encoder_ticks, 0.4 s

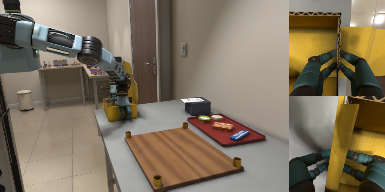R joints 76 2 -119 55 97 -64 -43, 491 -42 0, -7 -7 -99, -12 99 -6, 17, tips 19 -16 109, 19 17 109, -19 17 109, -19 -29 114. L joints 81 29 -117 73 93 -59 -48, 508 183 23, -4 0 -100, 6 100 0, 0, tips 19 8 130, 19 -5 130, -19 -5 131, -19 7 132. Torso joints 767. Base. Camera 236 -1130 401, 32 92 -24, 94 -34 -4
2917,2072,691,2670,3152,1322,1558,17,19,-16,109,19,17,109,-19,17,109,-19,-29,114,2974,2377,712,2883,3109,1373,1498,0,19,8,130,19,-5,130,-19,-5,131,-19,7,132,767,0,0,2048

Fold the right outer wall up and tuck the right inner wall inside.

2922,2043,675,2644,3156,1286,1679,12,19,-13,108,19,17,109,-19,9,109,-19,-29,113,2976,2379,711,2889,3105,1377,1503,0,19,-5,124,19,15,118,-19,23,112,-19,-20,114,767,0,0,2048
